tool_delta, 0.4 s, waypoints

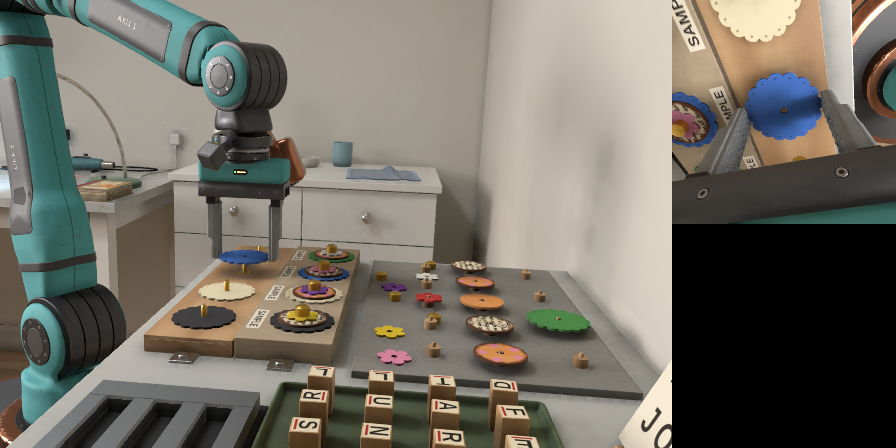R -113 215 838, 0 100 0, -99 0 11, 66. Camera 264, 1 21 98, 100 -3 0

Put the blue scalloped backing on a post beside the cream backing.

R500500508500500500497
